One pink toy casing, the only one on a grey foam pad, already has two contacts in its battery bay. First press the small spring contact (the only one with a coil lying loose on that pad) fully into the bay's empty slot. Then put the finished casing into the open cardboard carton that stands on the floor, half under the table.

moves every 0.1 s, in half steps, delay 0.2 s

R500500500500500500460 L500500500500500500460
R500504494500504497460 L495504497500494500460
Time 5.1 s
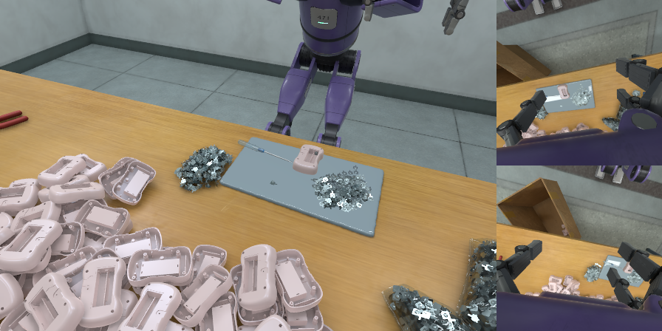C539 R468538462500600500593500462128e430507531 L573542412500600500592500462128e649501442

R502510485503510495460 L488512492500486500460
R504518475505516490500 L478520485500478500500
R505524466505520488500 L470526478500470500460
R505524461505524485500 L464530478500464500460
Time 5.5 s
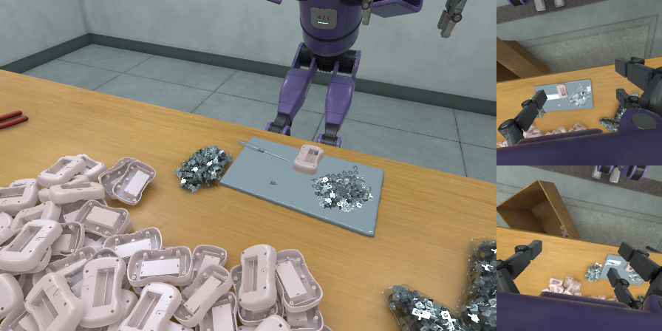C539 R469539460503600501590498457128e430507530 L571543411500600500595500469121e648501441

R505526461505524485500 L464530478500464500462
R506526462505524485460 L466530477500464500500
R508526461505524485460 L464530478499464501500e472498487
R505524461504524486460 L464530478499464501500e470496487
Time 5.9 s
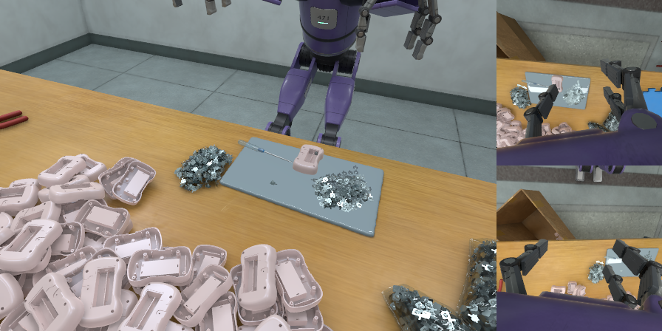C539 R470544453513599504582491444113e431509524 L564549406501600500600499491088e642502437

R505526461504526486460 L467528478499464501500
R506526462504526483460 L467530478500464500500
R506526462505524485463 L464532478500464500500
R505526461505524485500 L464530478499464501500
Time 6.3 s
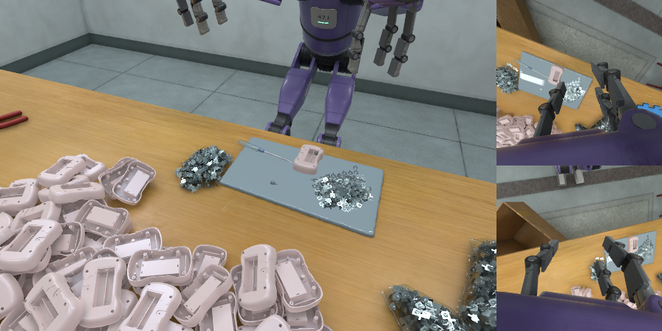C539 R471549444525597504569485429080e432512519 L557555402500600500598500519057e635502434

R507526459505524485500 L466530477499464501500
R508524461504524486500 L466528477500464500500
R506524462504526486500e504510486 L464530478500464500500e461500489
R505526461505526485500e504510486 L466530480499464501500
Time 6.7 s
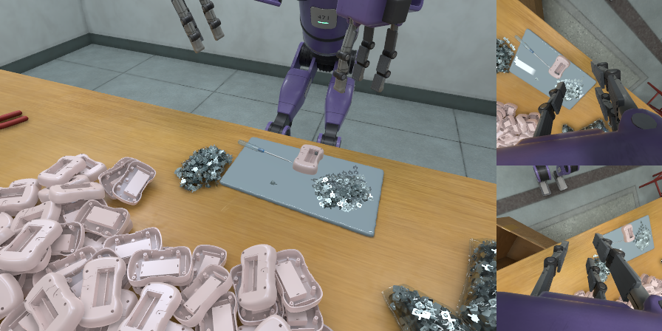C539 R473556435539592503550481416044e432516514 L548563396500600500587500548056e627503430

R505526461504524483500 L466528480499466501500
R505526461505524485500 L466530477500466500500
R505526461505524485500 L464532478500464500500
R507524459505526485500 L464530478499464501500
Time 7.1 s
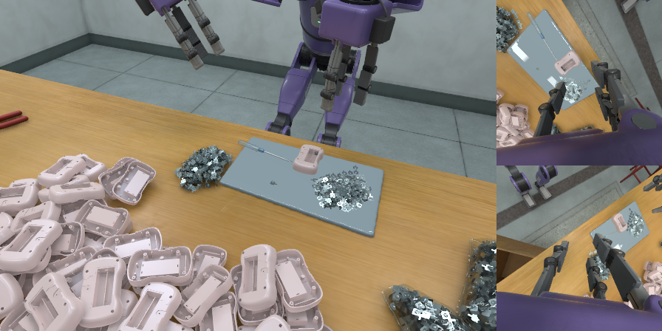C539 R474561427548588499533480408044e433518511 L542569392500600500573500568056e618504428

R508524461505526485500 L466530477499464501500
R506524462505524485500 L466528477499464501500
R505526461504524486500 L466530477500464500500
R507526459504526486500 L464530478499464499500
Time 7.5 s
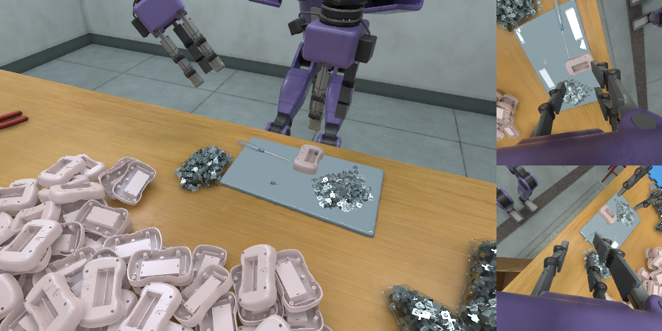C539 R476567417558581492511483402044e434523506 L533576386500600501549499587056e609508425

R504524459505526485500 L466530480497464500500
R505524461505526485500 L466530480499464501500
R507524459505524485500 L466530477499464501500
R505526461505524485500 L464530478499464501500
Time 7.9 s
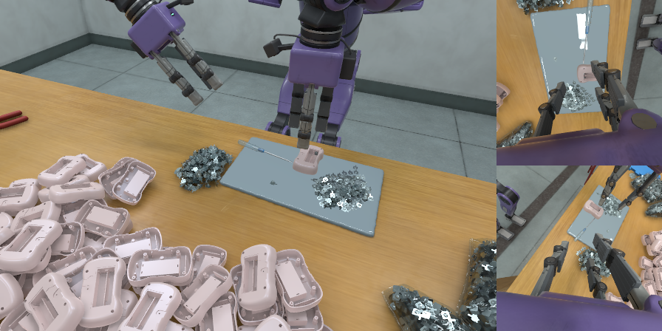C539 R476572408565574484490487401044e435528503 L525583382500600500523500597056e599511424

R505526461505526485500e503518492 L464530478500464500500
R505526461505526485500e503516492 L467530478500464500500e446522505
R505524461504524486500 L466530477499464501500e447520504
R503522465504522486500 L469524480497470500500
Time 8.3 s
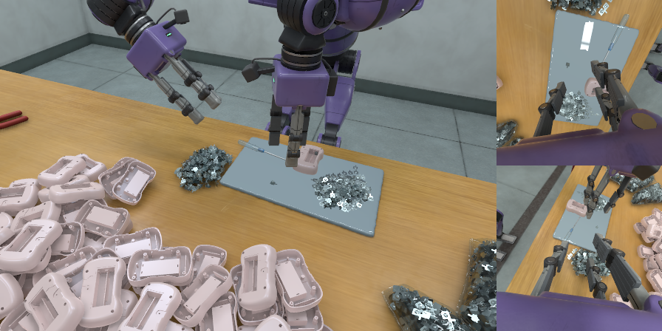C539 R478577401569568476473493404043e436533500 L519589377500600501499499600056e588517423

R503518473503518489500 L477522486499476499500
R501512483502512493500 L485514492499484501500
L493504495499494501500
R501500499
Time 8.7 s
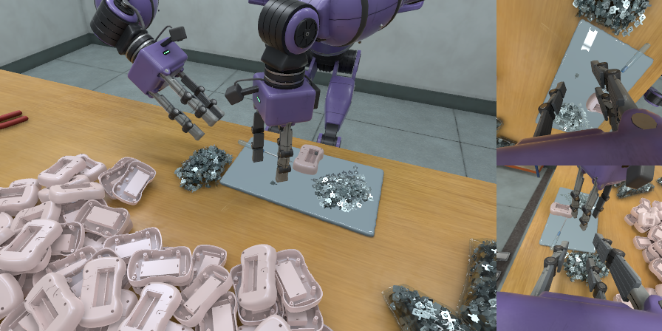C539 R479582393571562466457500410043e438537498 L512595373501600501474499597056e578522425

L500500500
hold
hold
L500504500500500500460
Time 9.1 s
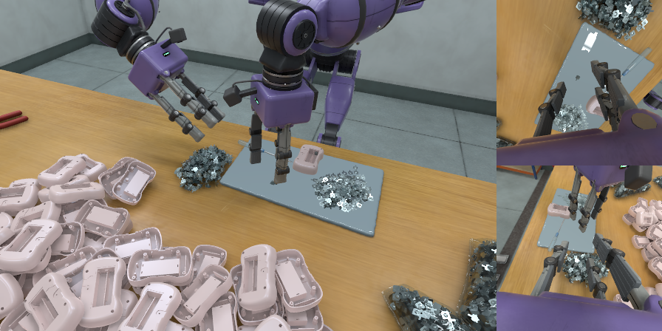C539 R479582392571561465456500410043e438537498 L511595373500600500473500596056e577522425

L499508499500500500460
L497512497500500500460
L499514499
L500512500500500500460
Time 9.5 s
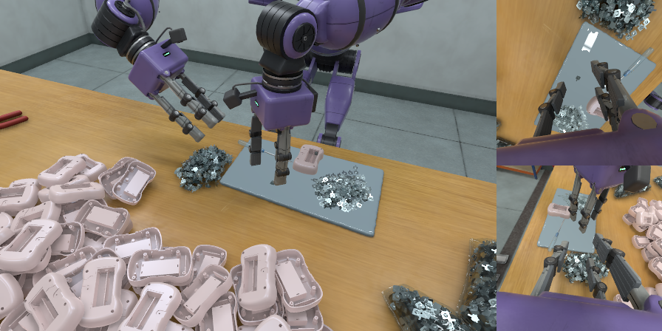C539 R479582392571561465456500410044e438537498 L511596372500600500473500596056e577523425

L500510500500500500462
L500508500
L500506500
L500506500
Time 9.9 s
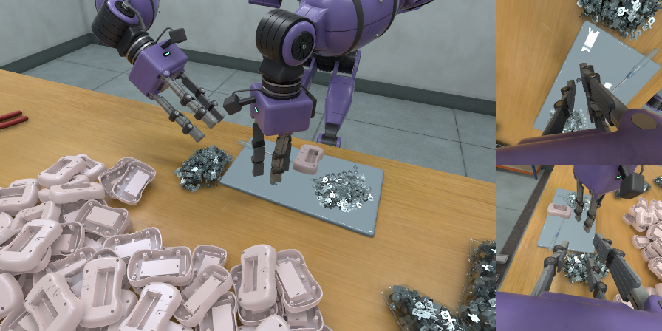C539 R479582392571561465456500410044e438537498 L511599372500600500473500596016e576524425

L500506500
L500506500
L500506500
hold
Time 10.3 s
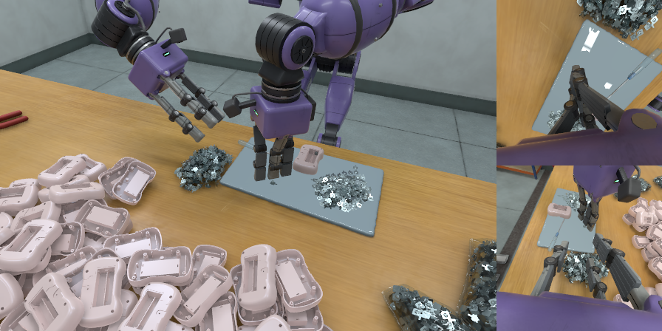C539 R479582392571561465456500410044e438537498 L511600372500600500473500596000e576525424

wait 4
L501502499
L501506499
L501508499
L500506500
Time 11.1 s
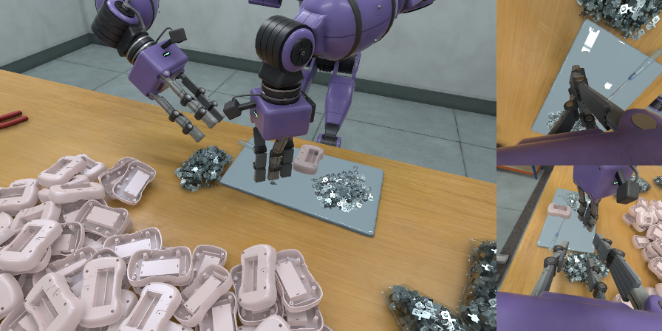C539 R479582392571561465456500410044e438537498 L511601372500600500473500596000e576526424

hold
hold
hold
hold
hold
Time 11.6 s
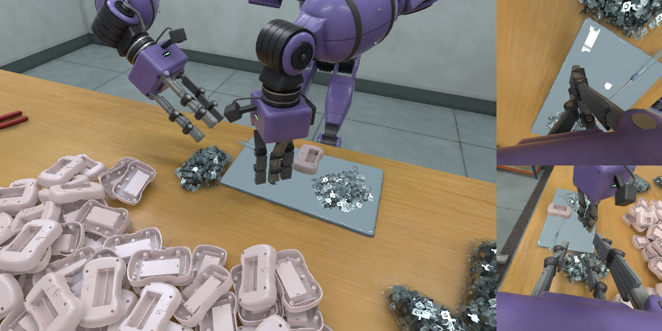C539 R479582392571561465456500410044e438537498 L511602372500600500473500596000e576526424

hold
hold
L500502500
hold
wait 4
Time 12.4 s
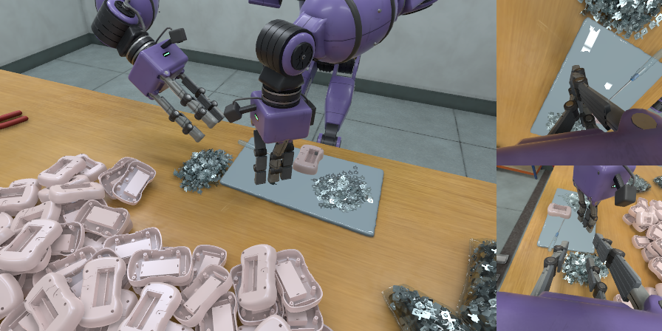C539 R479582392571561465456500410044e438537498 L511602372500600500473500596000e576526424

hold
hold
hold
hold
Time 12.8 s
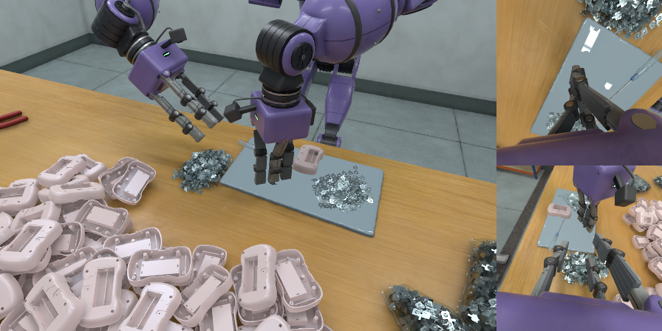C539 R479582392571561465456500410044e438537498 L511602372500600500473500596000e576526424

hold
hold
hold
L500500500500522500500
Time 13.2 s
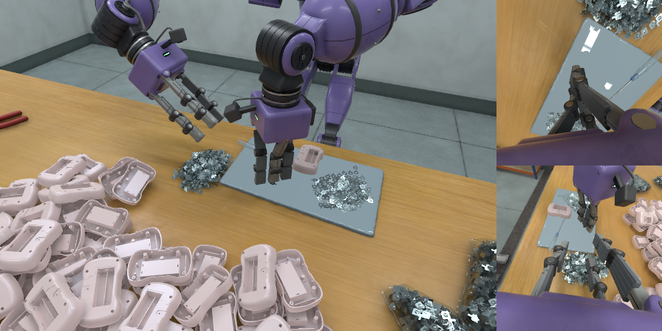C539 R479582392571561465456500410044e438537498 L511602372500600500473500596000e576526424

L500500500500548500500
L500502500500574500500
L500502500500592500500
L500502500500600500500
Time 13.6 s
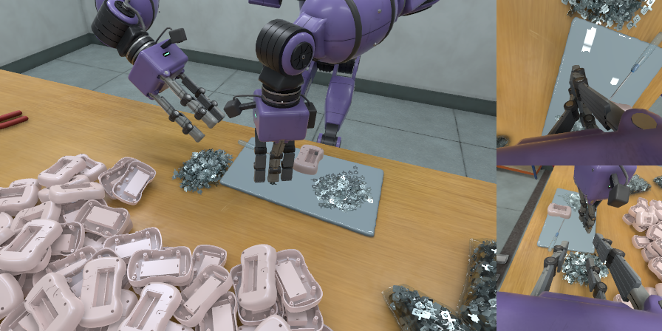C539 R479582392571561465456500410044e438537498 L511602372500600500497500600000e576527424

L500502500500602500500
L500502500500604500500
L500502500500604500500e500500500
L500500500500598500500
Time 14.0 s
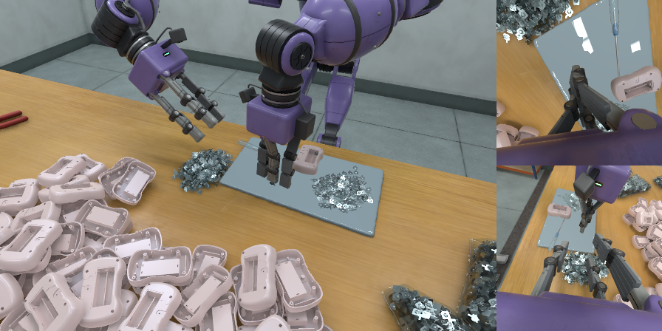C539 R479582392571561465456500410044e438537498 L511602372500600500566500575000e577528424

L499500499500586500500
L501502499500552500500
L500500500500518500500
L500492500
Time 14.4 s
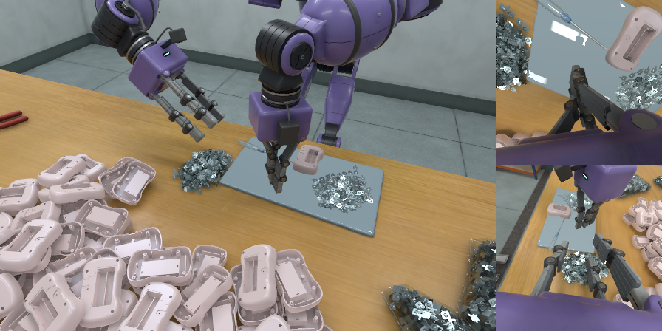C539 R479582392571561465456500410044e438537498 L511602372500600500598500521000e577529424

L500484500500500500540
L500478500500500500540
L500474500500500500540
L500476500500500500540
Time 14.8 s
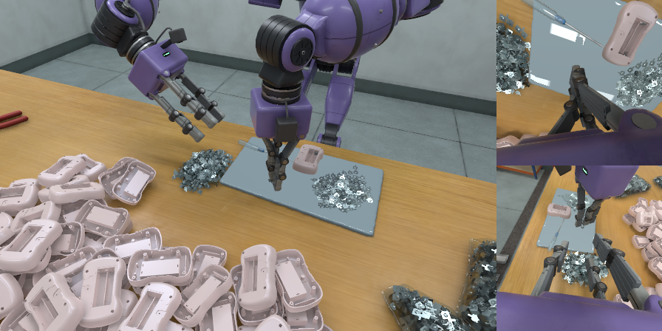C539 R479582392571561465456500410044e438537498 L511600372500600500599500513000e577528424

L500482500500500500540
L500490500500498500540
L500496500500498500532
L500500500500500500500
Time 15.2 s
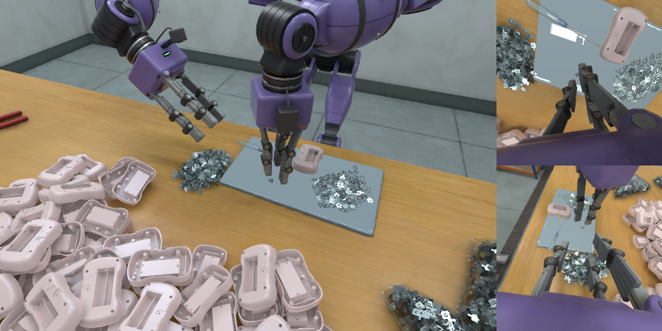C539 R479582392571561465456500410044e438537498 L511596372500600500599500513012e577526424

hold
hold
R507502496500498500500 L501498499504494504500
R516504491500496500500 L503496497509486508500
R521506487500496500500 L507496496515480511500
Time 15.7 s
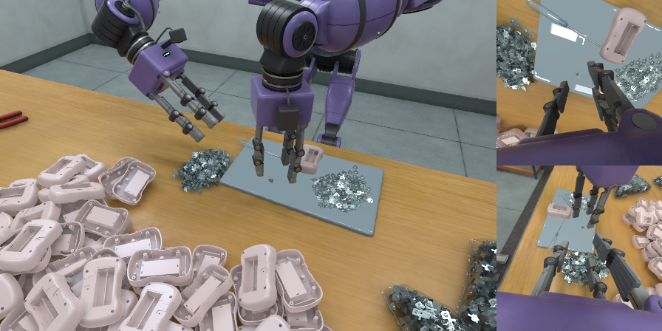C539 R479582392571561465456500410044e438537498 L511595372500600500599500513044e578526424

R521506487500496500500 L506498497518476514500
R519506488500496500500 L509496498519474515500
R519506488500496500500 L509494498520474517500
R519506488500496500500 L509494495520472517500
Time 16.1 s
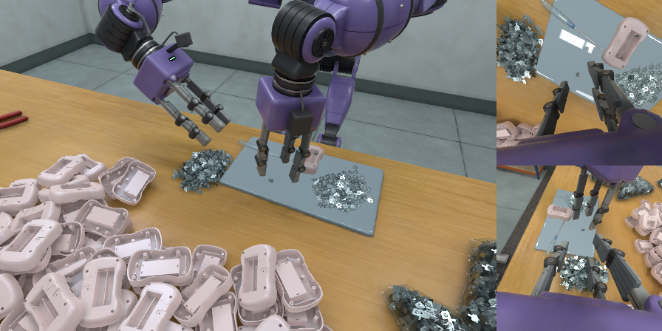C539 R483584390572561467458500409044e440539494 L512594371491599509596506527044e579528423

R519506488499496501500 L509496495519472515500
R519506488499496501500 L507496496519474515500
R519506488500496500500 L507494496519474518500
R518506487500496500500 L507494496519474518500
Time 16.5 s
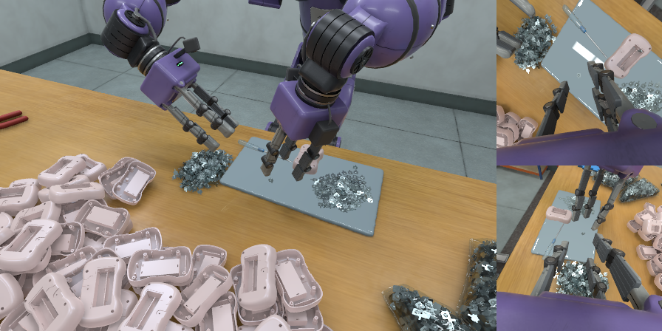C539 R487585387573561469461500408044e443540490 L514593371477595521587511548044e584531422

R519506488500496500500 L507494496519474515500
R518506490500496500500 L507494496519474515500
R519506488500496500500 L507494496519472515500
R521506487500496500500 L509494495520472517500
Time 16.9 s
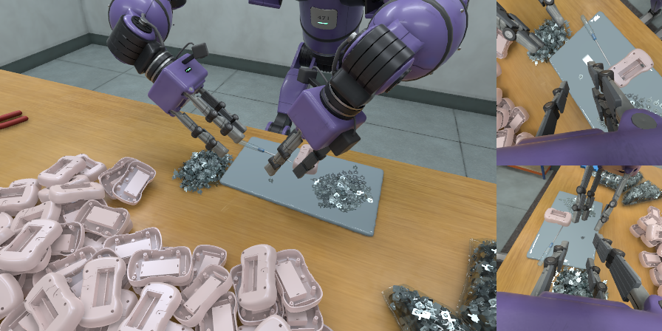C539 R491586385574561472464500407044e446541486 L516592370460588528574513566044e591535421

R522506489 L509494495520474517500
R518508490500498500500 L507494496520474517500
R522508491 L507494496519474515500
R529510490 L509494495519474515500
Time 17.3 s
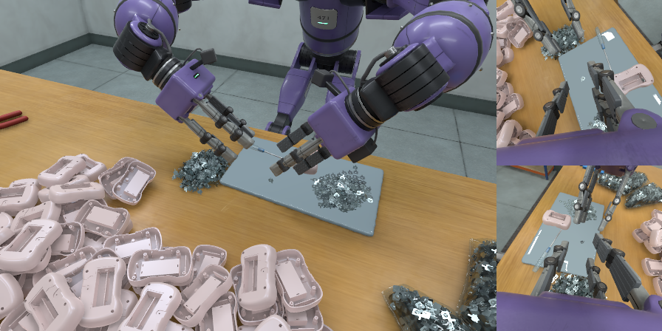C539 R495588382575561474467500406043e450543482 L517591369444577530557510581044e600538420

R536514486 L504494496517474517500e548510503
R539516484 L488506505515480514500
R538516485 L470516511511486509500
R538516485e519500486 L458522516
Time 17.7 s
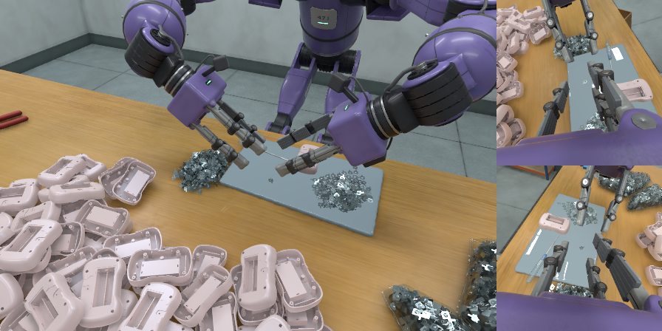C539 R501590380575561475468500405044e453544479 L519589368430566527539503592044e610541420

R536516486 L460520515501498501500
R533512489 L468516512
R523512493 L477512510
R512506495 L488506505
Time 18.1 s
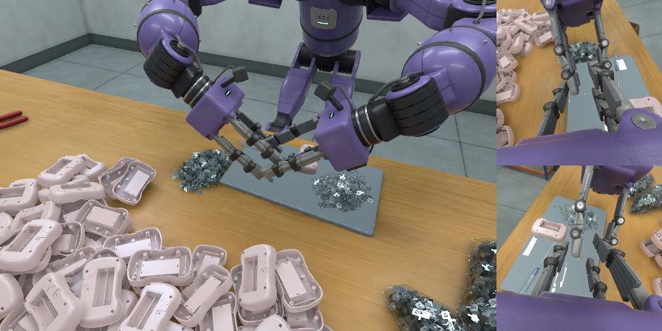C539 R510593377575561475468500405044e458545476 L511593371426562526533500594044e609544420

L497504503
hold
L500500500
hold
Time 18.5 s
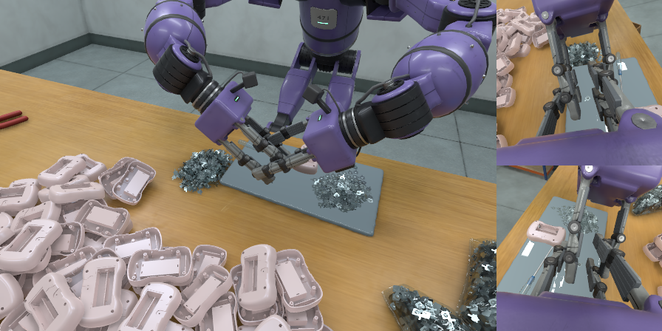C539 R513595375575561474468500405044e460546474 L508595372426562526533500594044e608545420

R500504503 L499502499
R500506503 L500506497
R499508501 L500510500
R500508500 L500510500
R500506500
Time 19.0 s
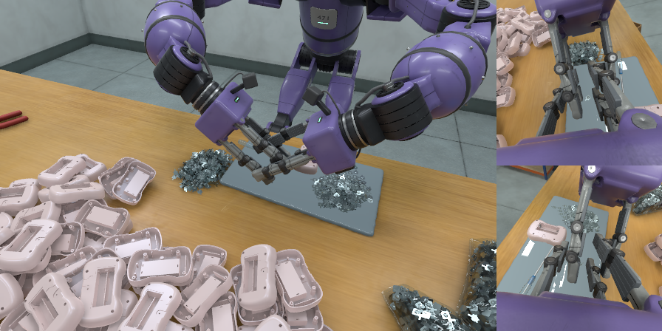C539 R513596376575561474468500405044e459546475 L508596372426562526533500594044e607546420

hold
hold
hold
hold
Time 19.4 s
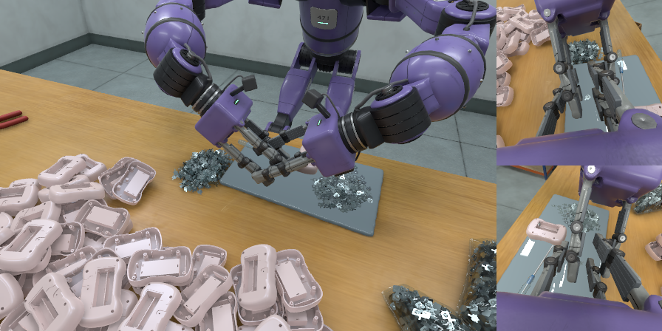C539 R513597376575561474468500405044e459547475 L508597372426562526533500594044e607546420

hold
R500502500 L500502500
R500506500 L500506500
hold
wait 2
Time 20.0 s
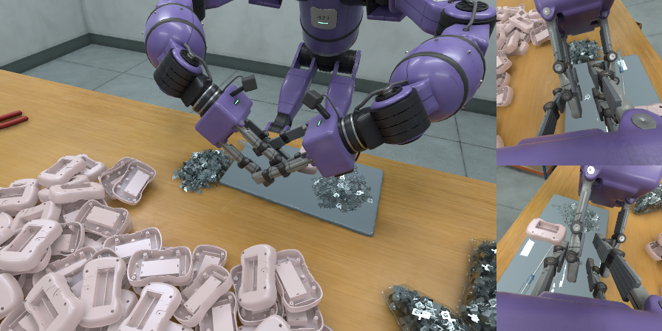C539 R513597376575561474468500405043e459547475 L508597372426562526533500594044e607547420

hold
hold
hold
hold
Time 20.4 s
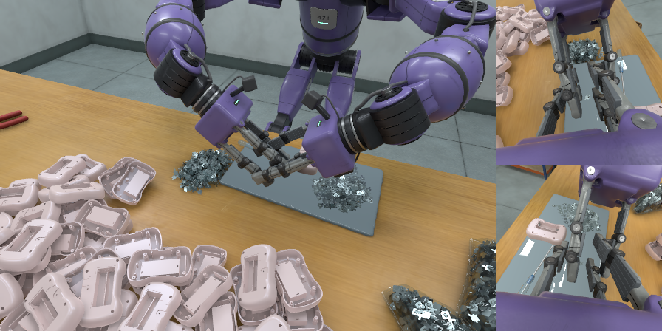C539 R513597376575561474467500405043e459547475 L508597372426562526533500594044e607547420

hold
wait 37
R501502501 L500502500
R504498504
R505496506 L500504500
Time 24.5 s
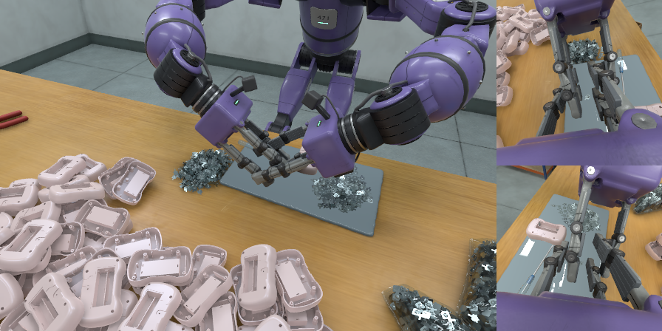C539 R513597376575561474467500405044e459547475 L508597372426562526533500594044e607547420

R504494504 L500506500
hold
hold
hold
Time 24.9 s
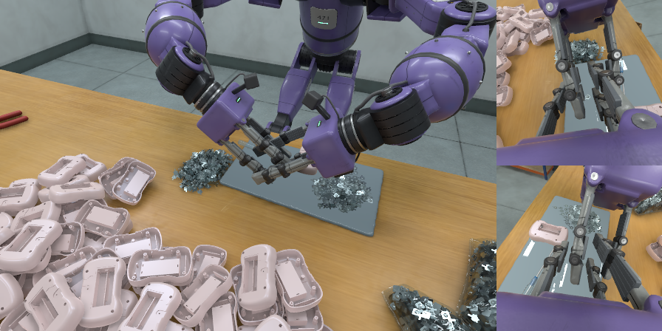C539 R514596377575561474467500405043e458546476 L508597372426562526533500594044e607547420

R501500501 L500498500
L500494500
L497492497
L496496496
L495500494
L496502493
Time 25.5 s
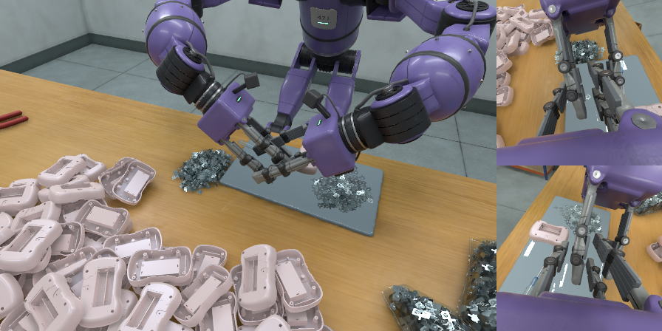C539 R514596377575561474468500405044e458546476 L508597372426562526533500594044e607546420

hold
hold
hold
hold
